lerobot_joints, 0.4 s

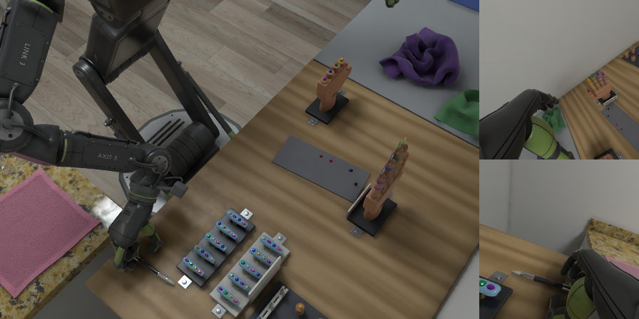R joints 56 61 -106 103 17 -93 168, 401 -458 784, 37 -25 -90, -5 -97 25, 23, tips 17 20 106, 17 72 108, 6 44 78, -10 40 66, -21 39 60. L joints 103 30 -73 98 70 -97 64, 522 94 1201, 0 0 -100, -100 0 0, 96, tips 15 12 123, 21 -106 124, 4 -106 125, -13 -107 122, -28 -104 102. Torso joints 460. Base. Camera 834 -586 1757, -38 40 -84, 77 64 -4
{"right_j1.pos": 56.5, "right_j2.pos": 60.5, "right_j3.pos": -106.4, "right_j4.pos": 103.0, "right_j5.pos": 16.8, "right_j6.pos": -92.6, "right_j7.pos": 168.0, "right_grip.pos": 24, "right_thumb_x.pos": 16.7, "right_thumb_y.pos": 20.2, "right_thumb_z.pos": 105.6, "right_index_x.pos": 17.0, "right_index_y.pos": 72.2, "right_index_z.pos": 107.6, "right_middle_x.pos": 5.8, "right_middle_y.pos": 44.0, "right_middle_z.pos": 77.6, "right_ring_x.pos": -9.9, "right_ring_y.pos": 40.1, "right_ring_z.pos": 65.8, "right_little_x.pos": -21.4, "right_little_y.pos": 39.4, "right_little_z.pos": 59.6, "left_j1.pos": 102.9, "left_j2.pos": 30.4, "left_j3.pos": -73.1, "left_j4.pos": 98.3, "left_j5.pos": 70.1, "left_j6.pos": -96.9, "left_j7.pos": 63.7, "left_grip.pos": 100, "left_thumb_x.pos": 15.1, "left_thumb_y.pos": 12.0, "left_thumb_z.pos": 123.1, "left_index_x.pos": 21.1, "left_index_y.pos": -105.7, "left_index_z.pos": 124.2, "left_middle_x.pos": 4.0, "left_middle_y.pos": -106.2, "left_middle_z.pos": 125.3, "left_ring_x.pos": -12.5, "left_ring_y.pos": -106.9, "left_ring_z.pos": 121.5, "left_little_x.pos": -28.1, "left_little_y.pos": -104.4, "left_little_z.pos": 102.2, "t1.pos": 460.1, "forward.pos": 0.0, "left.pos": 0.0, "turn_left.pos": 0.0}

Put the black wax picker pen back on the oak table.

{"right_j1.pos": 58.1, "right_j2.pos": 62.8, "right_j3.pos": -105.3, "right_j4.pos": 107.0, "right_j5.pos": 17.4, "right_j6.pos": -95.1, "right_j7.pos": 166.0, "right_grip.pos": 24, "right_thumb_x.pos": 15.4, "right_thumb_y.pos": 20.1, "right_thumb_z.pos": 106.6, "right_index_x.pos": 17.0, "right_index_y.pos": 72.2, "right_index_z.pos": 107.5, "right_middle_x.pos": 5.8, "right_middle_y.pos": 44.0, "right_middle_z.pos": 74.6, "right_ring_x.pos": -9.9, "right_ring_y.pos": 40.1, "right_ring_z.pos": 65.9, "right_little_x.pos": -21.2, "right_little_y.pos": 39.4, "right_little_z.pos": 59.7, "left_j1.pos": 102.9, "left_j2.pos": 30.4, "left_j3.pos": -73.1, "left_j4.pos": 98.4, "left_j5.pos": 70.1, "left_j6.pos": -96.9, "left_j7.pos": 63.7, "left_grip.pos": 100, "left_thumb_x.pos": 15.1, "left_thumb_y.pos": 12.0, "left_thumb_z.pos": 123.1, "left_index_x.pos": 21.1, "left_index_y.pos": -105.7, "left_index_z.pos": 124.2, "left_middle_x.pos": 4.0, "left_middle_y.pos": -106.2, "left_middle_z.pos": 125.3, "left_ring_x.pos": -12.5, "left_ring_y.pos": -106.9, "left_ring_z.pos": 121.5, "left_little_x.pos": -28.1, "left_little_y.pos": -104.4, "left_little_z.pos": 102.2, "t1.pos": 460.1, "forward.pos": -0.1, "left.pos": 0.1, "turn_left.pos": 0.0}
